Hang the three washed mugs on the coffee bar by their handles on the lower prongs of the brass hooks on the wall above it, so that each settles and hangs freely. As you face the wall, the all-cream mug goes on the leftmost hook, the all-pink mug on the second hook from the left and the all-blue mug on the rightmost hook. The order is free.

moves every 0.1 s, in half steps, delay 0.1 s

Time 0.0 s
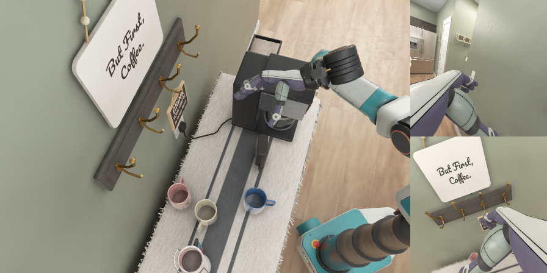C564 R520676357443558442432507573093t515490622i521603619m504605623r487605619l472601598e582714411 L526673245425553540558523578093t515510622i521397619m504395623r487394619l472399598e602713193

hold
Rt500498500i500502499
Rt500491498i500510495m500506497r500503499
Rt500482493i500519488m500512493r500507496l499506496
Rt501477486i500522484m500519487r500519487l498513490
Rt500482486i500516486m500518485r500521485l497519482
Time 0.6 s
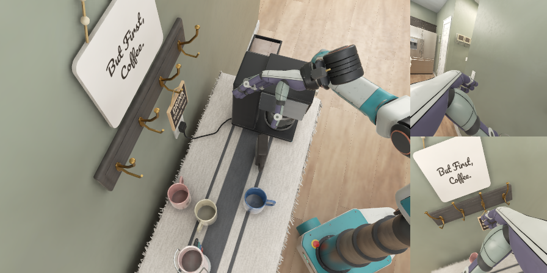C564 R520676357443558442432507573093t515474616i521620609m504616617r487613615l471607595e582714411 L526673245425553540558523578093t515510622i521397619m504395623r487394619l472399598e602713193

Rt499489489i500510489r500517487l497517482
Rt499496494m500509492r500507493
Rt500498497r500505494
Rm500504497
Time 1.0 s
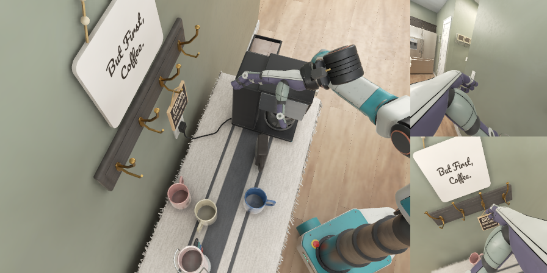C564 R520676357443558442432507573093t515463605i521630599m504630604r487629602l468623577e582714411 L526673245425553540558523578093t515510622i521397619m504395623r487394619l472399598e602713193

Rr500503497
R499500498
R496502493503498501500
R493504488504496500500
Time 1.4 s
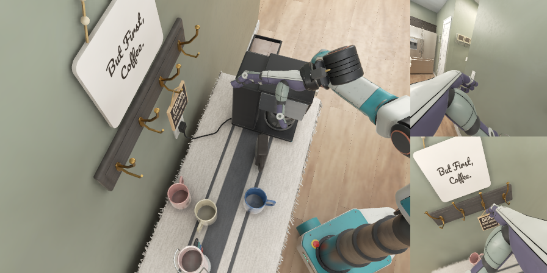C564 R519676356443558442431506573093t515463605i521630599m504632603r487632599l468624577e582714412 L526673245425553540558523578093t515510622i521397619m504395623r487394619l472399598e602713193

R491504484504494500500e491500496
R489506481507492501500e487502493
R488508477510492501500e489498497
R486510474510490501500e489496497
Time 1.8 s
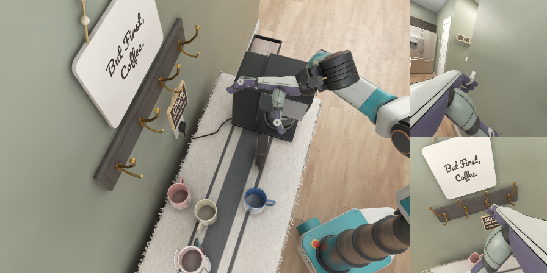C564 R517678352446561442428502569093t515463605i521630599m504632603r487632599l468624577e579713411 L526673245425553540558523578093t515510622i521397619m504395623r487394619l472399598e602713193

R483514468510488501500e488498495
R483516464513488502500e485496493
R482518462515486503500e488494495
R482520459517484502500e485492494
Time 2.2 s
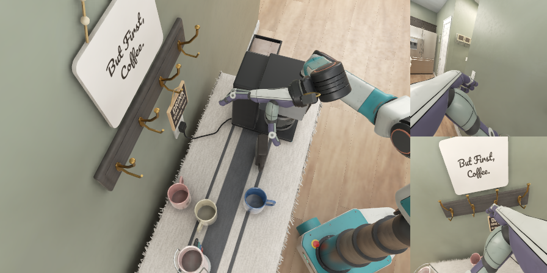C564 R513682344451566444421494561093t515463605i521630599m504632603r487632599l468624577e577711410 L526673245425553540558523578093t515510622i521397619m504395623r487394619l472399598e602713193

R483524457517484502500e483494493
R483528452518484504500e483494493
R483532452521482505500e485492493
R486534453523480504500e485492493 L503498501
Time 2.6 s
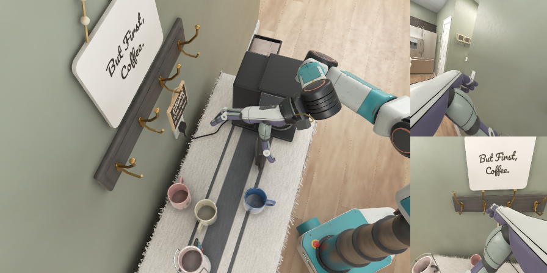C564 R509689334457574448414484549093t515463605i521630599m504632603r487632599l468624577e573709408 L526673245425553540558523578093t515510622i521397619m504395623r487394619l472399598e602713193

R488538452523480504500e483492493 L503498501
R490542453523478505500e485490494
R490548453525478504500e488490495
R493552454525478504500e487490493
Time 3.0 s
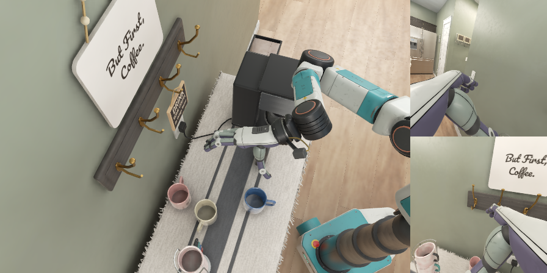C564 R506699324462582457408473530093t515463605i521630599m504632603r487632599l468624577e569707407 L526673245425553540558523578093t515510622i521397619m504395623r487394619l472399598e602713193

R497554456526476506500e488490495 L503500501
R499558462528476505500e489488497
R502562467528476505500e492486498
R507566471528476505500e494484501
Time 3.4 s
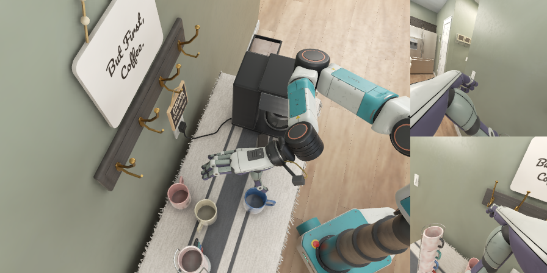C564 R506712315465588469406465506093t515463605i521630599m504632603r487632599l468624577e567704406 L526673245425553540558523578093t515510622i521397619m504395623r487394619l472399598e602713193

R510568476529476503500e493486499
R511568483529476503500e495482503 L500498500
R514570488527474503500e499482503
R517572493527474503500e501484506
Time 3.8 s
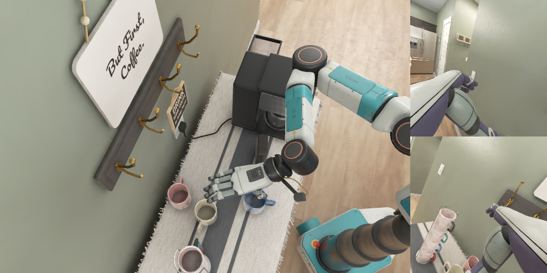C564 R508728311468593483409464480093t515463605i521630599m504632603r487632599l468624577e565701406 L526673245425553540558523578093t515510622i521397619m504395623r487394619l472399598e602713193

R521570497527474503500e500484504
R523570501526476502500e499488503
R523570505525476500500e501490502
R526568511525476500500e502488504
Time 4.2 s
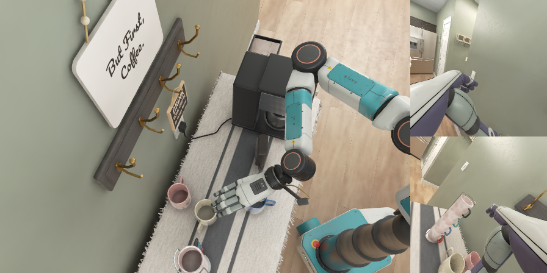C564 R513744312468595496416469455093t515463605i521630599m504632603r487632599l468624577e565698407 L526673245425553540558523578093t515510622i521397619m504395623r487394619l472399598e602713193

R529566516523476501500e505490504
R533562518522478499500e504488507
R536558519520478498500e507492508
R531554519517478498500e507492505
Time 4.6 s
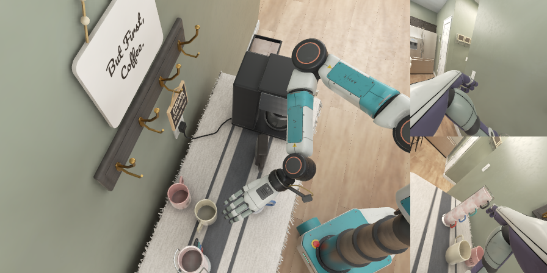C564 R520758316467594506426479436093t515463605i521630599m504632603r487632599l468624577e567696408 L527673245425553540558524578093t515510622i521397619m504395623r487394619l472399598e602713193

R529554523519480497500e505490504
R529548523517482498500e505494504 L500500500
R532544521514484497500e506496506
R532538521512484498500e505492504
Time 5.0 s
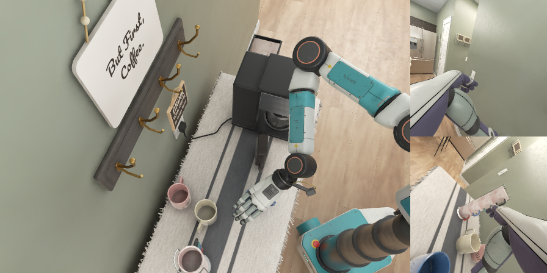C564 R527770322468594514436489424093t515463605i521630599m504632603r487632599l468624577e568695409 L526673245425553540558523578093t515510622i521397619m504395623r487394619l472399598e602713193

R529534520511486499500e505492504
R527530520510488497500e506498503
R526526518509488495500e505494504
R521522514508490498500
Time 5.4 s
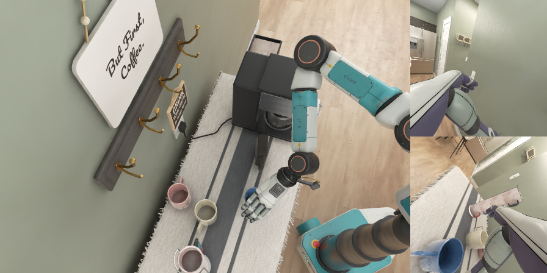C564 R533777326468593518444496417093t515463605i521630599m504632603r487632599l468624577e569693410 L526673245425553540558523578093t515510622i521397619m504395623r487394619l472399598e602713193

R516516512506492499500
R515514510504494498500
R510508506
R506504503502498499500
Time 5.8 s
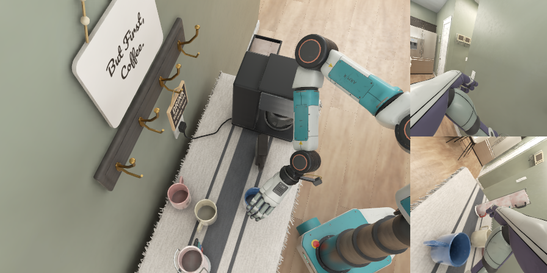C564 R535780328467593519448499415093t515463605i521630599m504632603r487632599l468624577e570693411 L527673245425553540558523578093t515510622i521397619m504395623r487394619l472399598e602713193

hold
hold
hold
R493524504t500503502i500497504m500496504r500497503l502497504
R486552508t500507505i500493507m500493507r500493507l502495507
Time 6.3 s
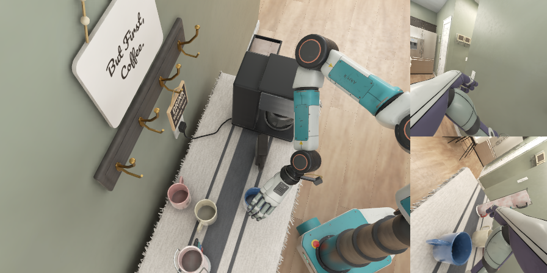C564 R536781328468593520448500414093t515463605i521630599m504632603r487632599l468624577e569694410 L527673245425553540558523578093t515510622i521397619m504395623r487394619l472399598e602713193

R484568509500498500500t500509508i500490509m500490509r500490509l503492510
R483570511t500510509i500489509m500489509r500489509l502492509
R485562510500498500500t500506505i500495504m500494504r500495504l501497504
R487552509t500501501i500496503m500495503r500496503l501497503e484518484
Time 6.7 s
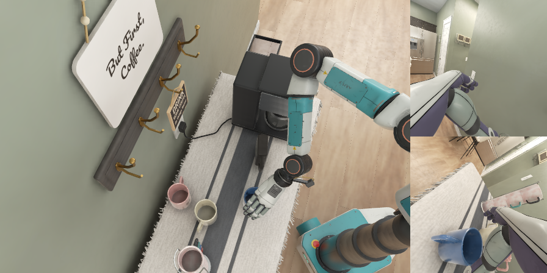C564 R532796331468593519449500414093t515473613i521619609m504621613r487621609l471615588e566700406 L526673245425553540558523578093t515510622i521397619m504395623r487394619l472399598e602713193

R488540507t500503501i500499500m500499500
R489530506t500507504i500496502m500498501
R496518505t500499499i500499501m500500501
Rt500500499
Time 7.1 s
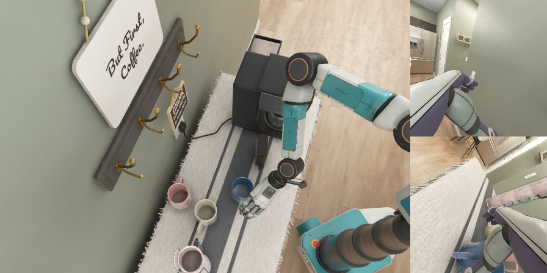C564 R529804332468593519449500414093t515478617i521616610m504618614r487619611l471613589e564703404 L526673245425553540558523578093t515510622i521397619m504395623r487394619l472399598e602713193

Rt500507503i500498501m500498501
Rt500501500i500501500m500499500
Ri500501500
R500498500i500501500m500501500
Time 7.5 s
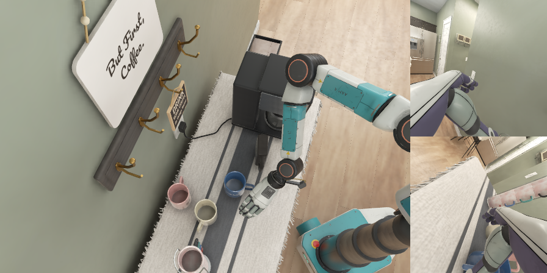C564 R529805332468593519449500414093t515480617i521616611m504617615r487619611l471613589e564703404 L526673245425553540558523578093t515510622i521397619m504395623r487394619l472399598e602713193

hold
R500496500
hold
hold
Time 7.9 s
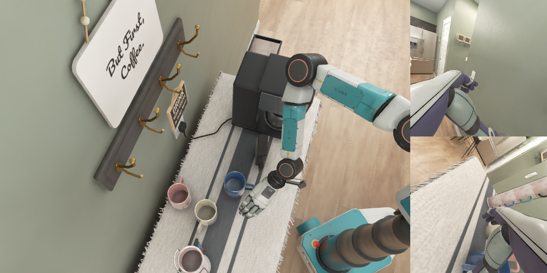C564 R529804332468593519449500414093t514477615i521617611m504618615r487619611l471613589e564703404 L526673245425553540558523578093t515510622i521397619m504395623r487394619l472399598e602713193

hold
R496482497498496496500t501496499i500503498m500503498r500503498l499503497
R493462495495492491500t501495497i500505496m500504496r500504497l499504496
R486448499493488483500
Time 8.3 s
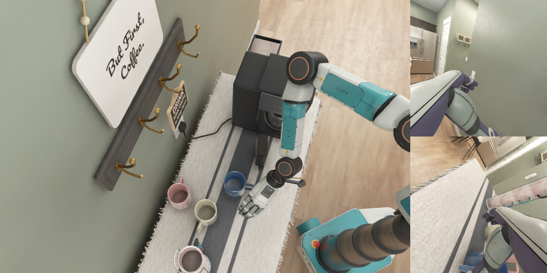C564 R528800332470594517452500412093t515474615i521619610m504620613r487621609l471615587e565700406 L526673245425553540558523578093t515510622i521397619m504395623r487394619l472399598e602713193

R483440502493484479500i500502498m500502498
R484446509493486483500t502499498
R487458518493490488500
R490466524496492489500
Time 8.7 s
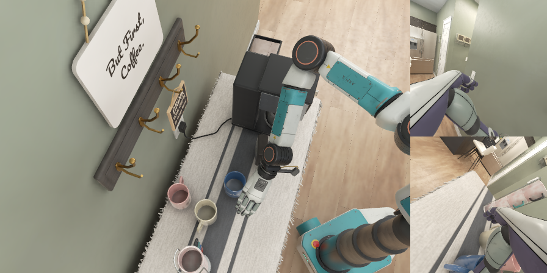C564 R525789333481598509462501408093t511474614i521621608m504623611r487623608l470617586e568691410 L526673245425553540558523578093t515510622i521397619m504395623r487394619l472399598e602713193

R490466524496492489500
R491466530498498496500t502500499
R491466542505510509500
R491472542510520518500
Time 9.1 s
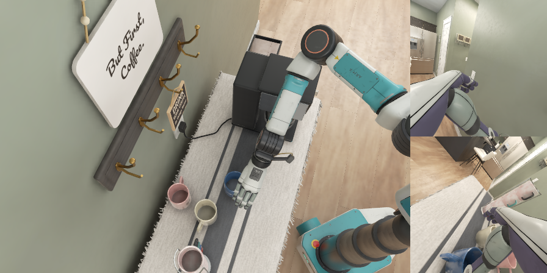C564 R523781341482598509461502408093t515472612i521621608m504623611r487623608l470617586e575687415 L526673245425553540558523578093t515510622i521397619m504395623r487394619l472399598e602713193

R490482524509522520500
R485490506509520520500
R485500497507518517500
R489504497504512511500
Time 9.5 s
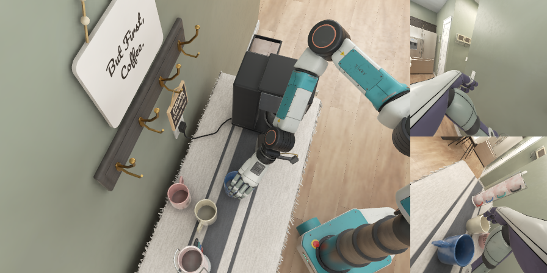C564 R519779344470594519447500415093t515472612i521621608m504623611r487623608l470617586e577687416 L526673245425553540558523578093t515510622i521397619m504395623r487394619l472399598e602713193

hold
R500498500501500502500
R500498500501500502500
hold
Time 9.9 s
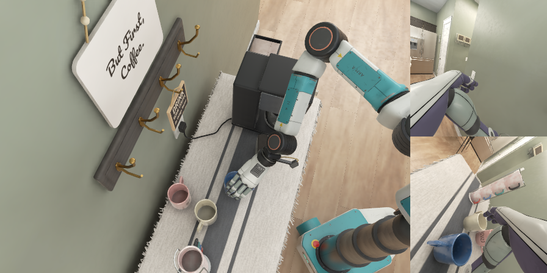C564 R519779344468593521445500416093t515472612i521621608m504623611r487623608l470617586e576687415 L526673245425553540558523578093t515510622i521397619m504395623r487394619l472399598e602713193

hold
R495520503t500502503i500497503m500497503r500497502l501497503
R488542507t500505504i500499500m501500500r500496503l501496504
R482558510500498500500t500509506i500495503m500497501r500496503
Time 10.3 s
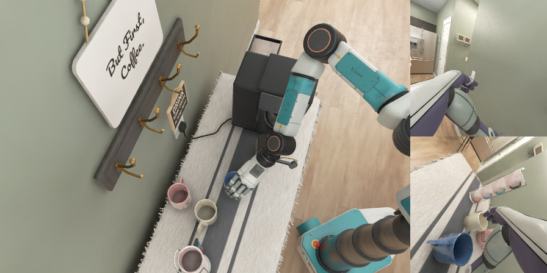C564 R517784344468593521445500416093t515474614i521619609m504621613r487621609l471615588e573688413 L527673245425553540558523578093t515510622i521397619m504395623r487394619l472399598e602713193

R482564512t500499500i500497502m500498501r500500501l500499501
R483560511500498500500t500501500m500497503r500499501
R484552509t500509504i500496502m500497501
R486544508t499497498i501500500m500500501
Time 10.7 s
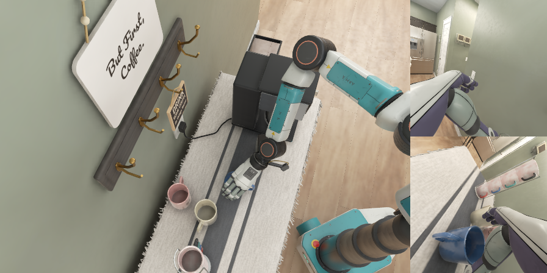C564 R513797347468593520447500415093t516478617i521616611m504618614r487619611l471614589e566693408 L526673245425553540558523578093t515510622i521397619m504395623r487394619l472399598e602713193

R489538508t499500500i500499501m500499501
R490530508t500510504i500494503m500496502e481512483
R494524506t500498499i500501500m500500501e486508487
R496512502t500497498m500501500
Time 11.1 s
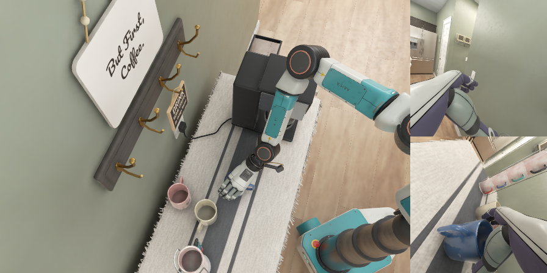C564 R511805348468593520447500415093t515484620i521612613m504616616r487619611l471614589e563696405 L526673245425553540558523578093t515510622i521397619m504395623r487394619l472399598e602713193

R501504502
Rm500501499
Ri500501499
Rt500501500i500497502m500497502r500498501l500499501
Rt500505502i500494504m500495504r500495504l500496504
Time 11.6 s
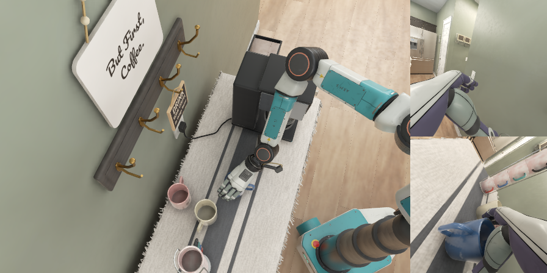C564 R511805348468593520447500415093t515477616i521616611m504618615r487618612l471614589e563697405 L526673245425553540558523578093t515510622i521397619m504395623r487394619l472399598e602713193

hold
Rt500504502i500494503m500494503r500495503l501495504
Ri500494503m500494503r500493504l501495503
Ri500494503m500494503r500492504l500496503
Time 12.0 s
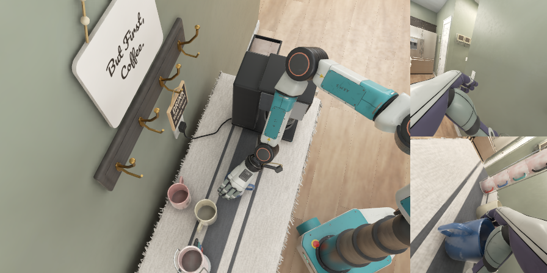C564 R511805348468593520447500415093t515482618i521608616m504611620r488612616l472608594e563697405 L526673245425553540558523578093t515510622i521397619m504395623r487394619l472399598e602713193

Rt500502501m500495503r500494503l500495503
Rt500503501i500496502m500495502r500494502l500496503
Rt500504502m500495501r500495501l500496503
Rt500504502i500497501m500495500l500497503
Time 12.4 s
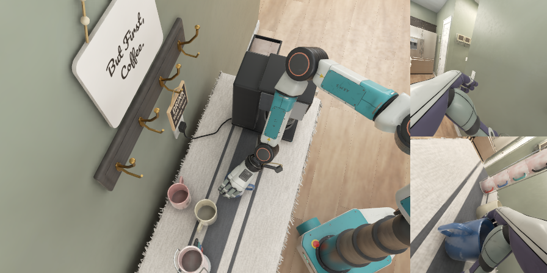C564 R511805348468593520447500415093t515485619i521603619m504604623r488604619l472603597e563697405 L526673245425553540558523578093t515510622i521397619m504395623r487394619l472399598e602713193

Rt500504502i500498501m500495500r500495500
Rt500505502m500494500r500496500l500497502
Rt500505501m500494500r500496500l500497502
Ri500503499m500494500r500496500l500497502
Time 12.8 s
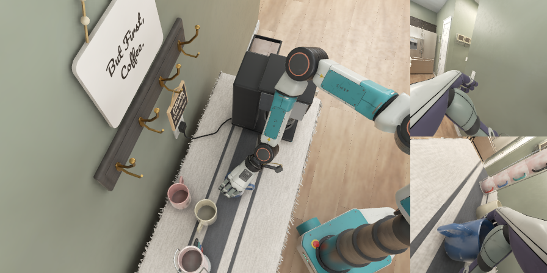C564 R511805348468593520447500415093t515491622i521602620m504598623r488598620l472599600e563697405 L526673245425553540558523578093t515510622i521397619m504395623r487394619l472399598e602713193

Rt500503500m500494500r500496500l500497502
Rt500506500m500494500r500496500l500496502
Rt500506500m500494500r500496500
Rt500506500m500494500r500496500l501496502
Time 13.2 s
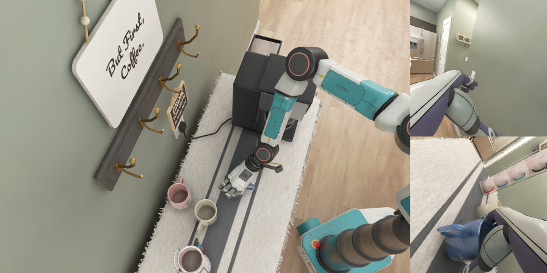C564 R511805348468593520447500415086t515497622i521605619m504591623r488594620l472595602e563697405 L526673245425553540558523578093t515510622i521397619m504395623r487394619l472399598e602713193

Rt500505500m500495500r500496500l501496502
Rt500505500m499500500r500496500l500496502
Rt500509501i500495502m500497500r500501500l500499500
Rt501526499i499486504m500491500
